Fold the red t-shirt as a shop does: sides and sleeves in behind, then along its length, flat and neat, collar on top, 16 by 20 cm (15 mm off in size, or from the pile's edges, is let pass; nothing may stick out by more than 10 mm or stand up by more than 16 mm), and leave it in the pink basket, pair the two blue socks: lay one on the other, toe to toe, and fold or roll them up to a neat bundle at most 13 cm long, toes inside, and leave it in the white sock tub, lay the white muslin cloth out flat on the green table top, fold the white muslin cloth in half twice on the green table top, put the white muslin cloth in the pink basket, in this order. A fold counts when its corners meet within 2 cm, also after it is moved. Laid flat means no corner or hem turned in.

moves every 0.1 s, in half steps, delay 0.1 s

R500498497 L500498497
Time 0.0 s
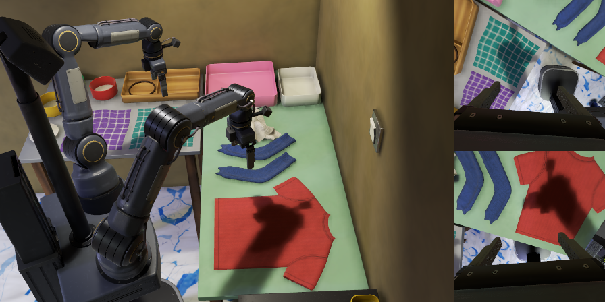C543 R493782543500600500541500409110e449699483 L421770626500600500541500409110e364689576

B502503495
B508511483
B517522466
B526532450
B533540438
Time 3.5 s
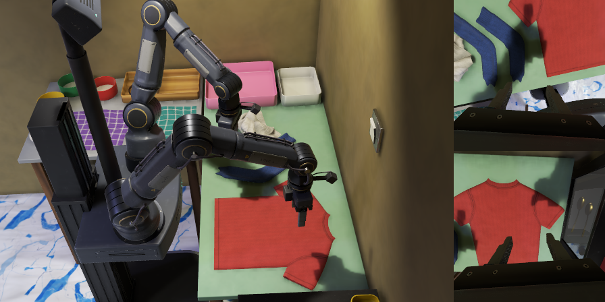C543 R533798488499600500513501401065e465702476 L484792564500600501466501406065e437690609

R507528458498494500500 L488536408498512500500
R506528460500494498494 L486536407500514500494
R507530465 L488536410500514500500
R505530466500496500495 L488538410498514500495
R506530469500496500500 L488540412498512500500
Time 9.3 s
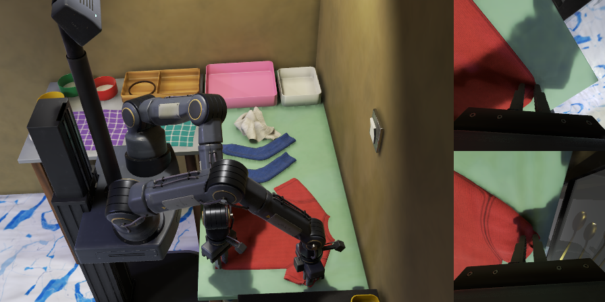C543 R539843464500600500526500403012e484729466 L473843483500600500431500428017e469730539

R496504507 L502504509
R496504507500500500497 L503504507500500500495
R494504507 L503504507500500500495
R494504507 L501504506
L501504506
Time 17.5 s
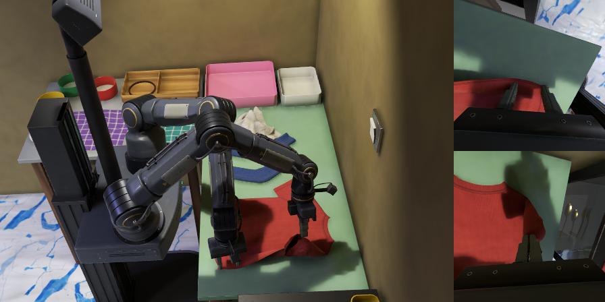C543 R538819490502596471516471406002e476714497 L479843481500600500402500480040e476736543

L501504504500500500496
L501506504500502500490
L503504505500502500496
L503504505500500500497
hold
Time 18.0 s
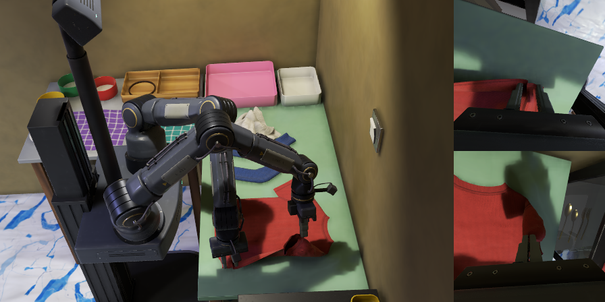C543 R538819490502596471516471406002e476714497 L480843482500600500402500481025e476736544

L504504503500500498493
L504504503
L504504503500500500497
hold
L503506505500500500496
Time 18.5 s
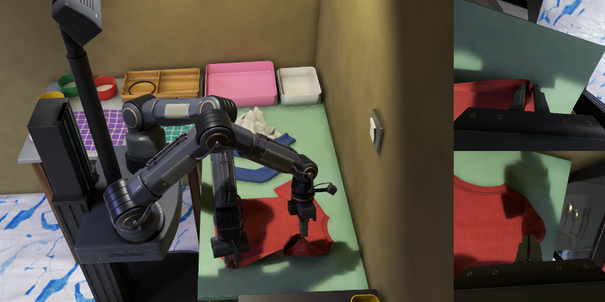C543 R538819490502596471516471406002e476714497 L481843482500600500402500480015e477737544

L503504505
L503504505500500500497
L504504503
L504504503500500500497
L504504503
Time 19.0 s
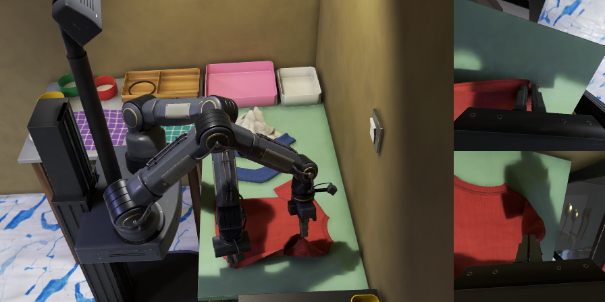C543 R538819490502596471516471406002e476714497 L483843482500600500402500480004e477737544

L504504503
L504504503
hold
L501504504500500498490
hold
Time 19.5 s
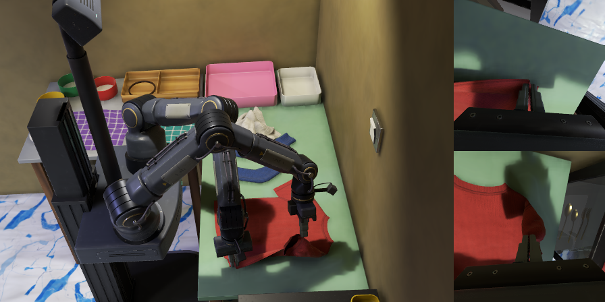C543 R538819490502596471516471406002e476714497 L483843482500600500402500480004e477737545

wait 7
L499506504
Le494498491
Le487490485
L499504504500502500500e483486484
R499498504500500498500 L499496504494502501500e492482500
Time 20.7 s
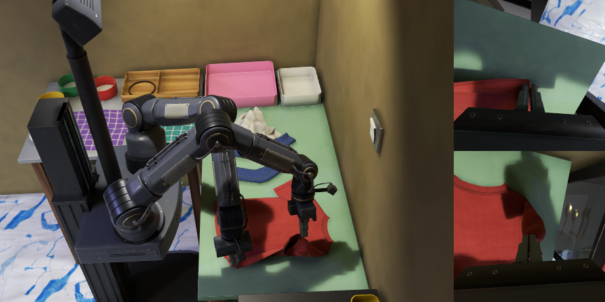C543 R538819490502596471516471406002e476714497 L484843482500600499402500480004e475735542

R499494506498500498500 L500488508486504499500e503476523
R499492514496502497500 L498476518476504497500e512464549
R499492524495502497500 L494466527470506498500
R498494538492502498500 L494464540466506497500
R496498550490504498500 L492470547466506497500
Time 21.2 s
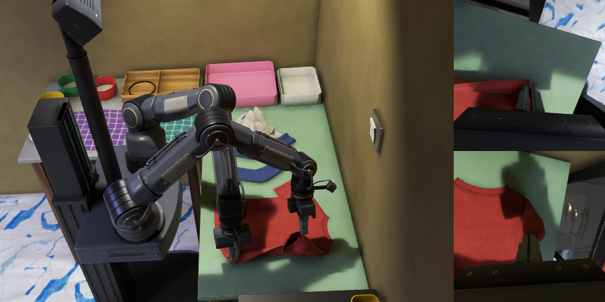C543 R538818494503595469515469406002e475714501 L483838486501598482401498485004e477725555

R496502560488506498500 L491480551470506498500
R497504565486506497500 L493490545474506499500
R496512567484504499500 L493496542476504497500
R497520565484504499500 L495500536478504498500
R496528560486506497500 L494502531480504498500
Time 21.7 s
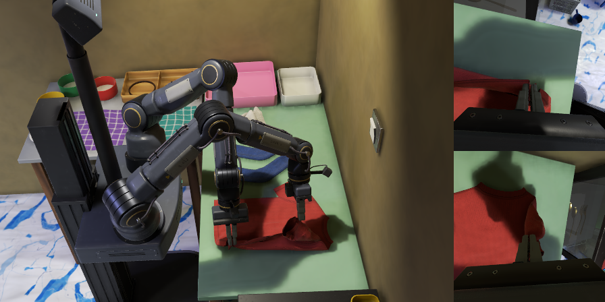C543 R538820509503590458510457410002e475722517 L482834498502591458401497489004e477718570

R497536556486506497500 L494508529480504500500
R497542546484506497500 L495512525478504499500
R498548540482506496500 L496516522478504498500
R498550530484506497500 L495516515480504498500
R498548522486504497500 L494516509482504498500
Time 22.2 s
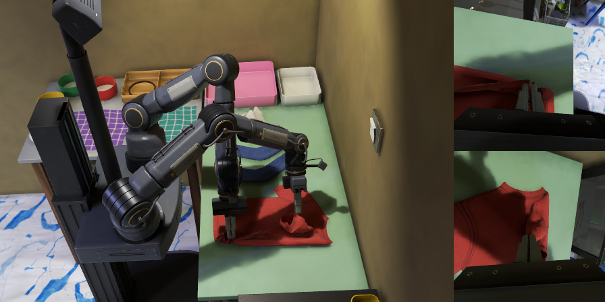C543 R537831522502583445504445417002e476739530 L481837504502581441400497494004e480721575

R498542512488504498500 L497514505486504499500
R499534506492504498500 L497512504490502498500
R498518500496502499500 L498506502494500499500
R498506500
L498502500
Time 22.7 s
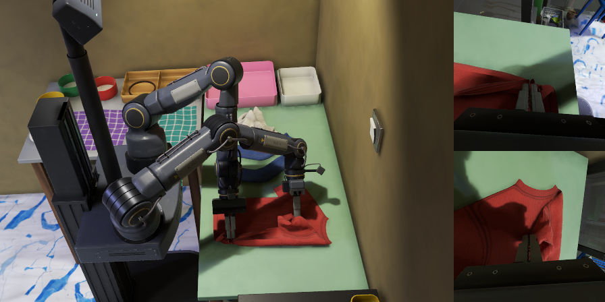C543 R537840525502579439501439421002e477748534 L481840506501574433400498495004e483725577

hold
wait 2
R498498498
R499498496
hold
hold
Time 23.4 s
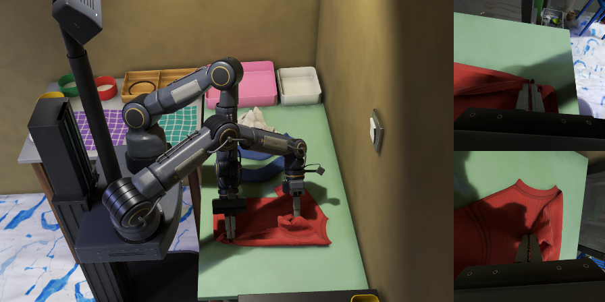C543 R537839524502579439501439421002e477748534 L481840506501574433400498495004e483725577

hold
hold
Le507510518
Le510516529
R499498506 L496500501
R501496516 L495500503
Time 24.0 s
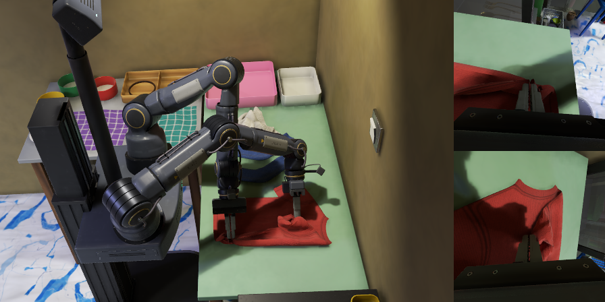C543 R538839525502579439501439421002e477749534 L481840506501574433400497495004e484727580

R501496525 L495498505
R502494529 L494498507
R502494529500500502500 L494498509
R504496529 L494498507
R502498521 L497498505
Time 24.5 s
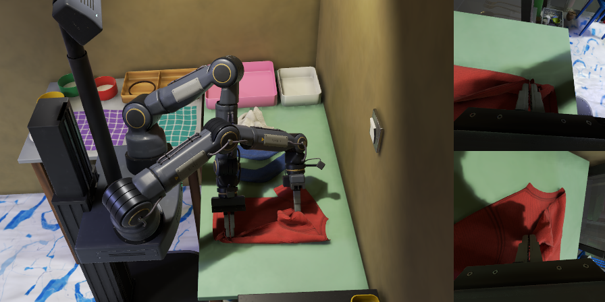C543 R539838532501579438502438421002e477754535 L480839508501574433400498495004e483726581

L498500502500502500500
L496500499
hold
hold
hold
hold
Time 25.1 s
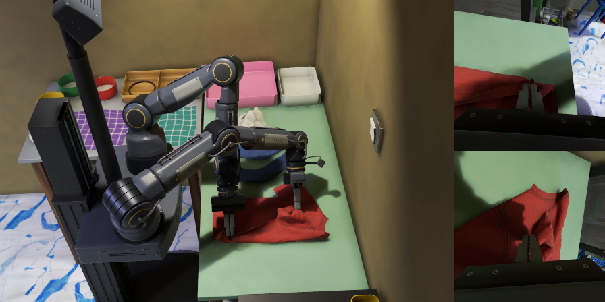C543 R539838533501579439502439421002e477755536 L480839508501574433400498496004e484726582

L495500497
L495500495
hold
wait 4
R501498496
R501498494
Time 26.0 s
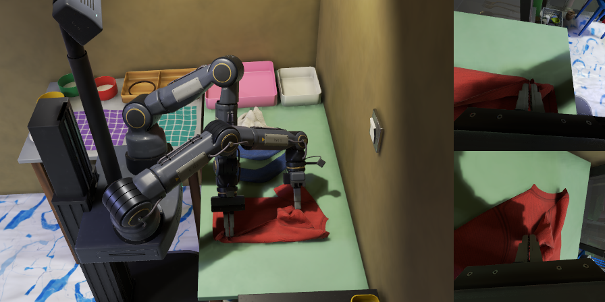C543 R539838533501579439502439421002e477755536 L480839508501574433400497496004e483726582

R502498492 L499500496
R500498492
R500498492
R500496492 L496500497
R500496492
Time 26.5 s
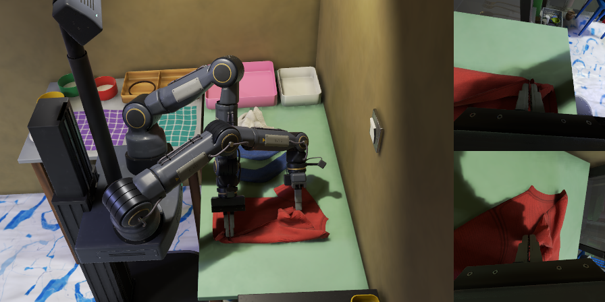C543 R539838531501579439502439421002e478754535 L480840507501574433400497496004e483726581

R500498492500500500522 L496500497500500500526
R497498493 L494498499
R497496495
R498494498 L494498499
hold
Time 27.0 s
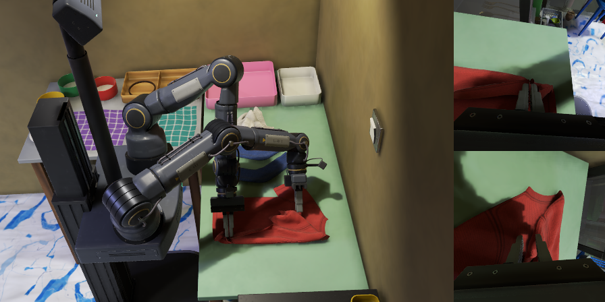C543 R539838530501579439502439421024e478753535 L479839507501574433400497496017e483726581

R498498498
hold
hold
hold
R497486516500500498503 L499486516
R496472532500500498507 L497470532502500500506
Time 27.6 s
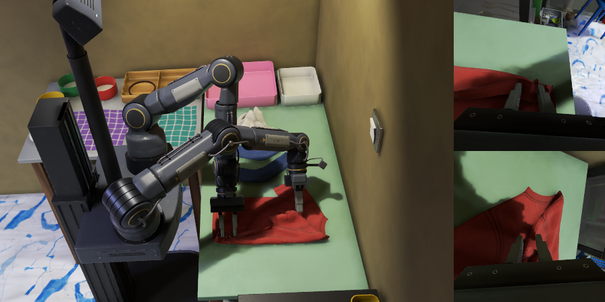C543 R540837531501579439502439421024e478753535 L479839508501574433400497496030e483725582

R496458538502500500500 L499456547506496501500
R496456528504500501503 L499452553510494502508
R497458514510500500500 L501450553520488504500
R495462503515500499500 L504452552529482506509
R495466495516502499500 L503454544533478509500
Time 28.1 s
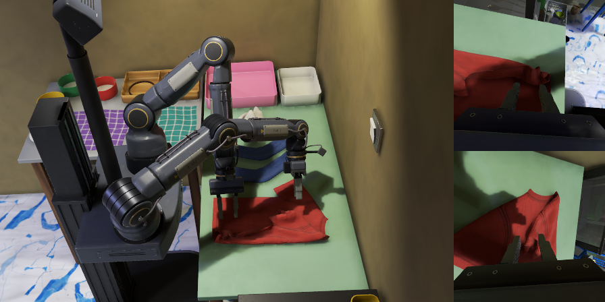C543 R539827537501583444502444417034e476746535 L480827521504583444401496487039e474713598

R493470493516502501505 L502460539533478509500
R495472493516500501500 L504462538533478509500
R494474491516500499500 L507462536533478509503
R492476490516500499500 L507466536533478509500
R492476490516500499505 L506468538533480509500
